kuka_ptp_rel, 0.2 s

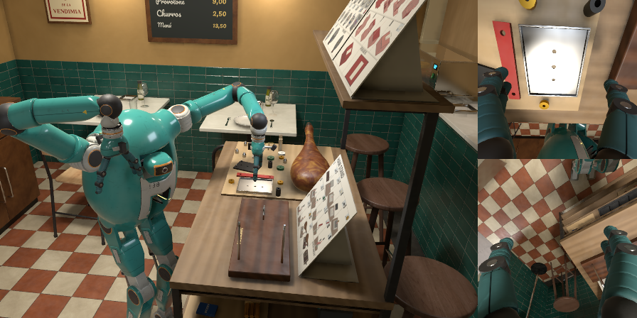R joints 15 130 23 113 137 -94 -53, 301 -321 1194, 0 0 -100, 0 100 0, 126, tips 0 -75 146, 12 74 147, -12 74 147. L joints 93 95 -82 118 -78 79 -20, 389 349 980, 0 -1 -100, 46 -89 1, 126, tips 0 78 144, 12 -77 145, -12 -77 145. Torso joints 472. Base. Camera 1212 -988 1767, -51 75 -42, 82 57 1

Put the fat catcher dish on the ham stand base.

L: PTP_REL {A1 0.00, A2 0.03, A3 -0.02, A4 0.11, A5 -0.26, A6 -0.07, A7 0.45}
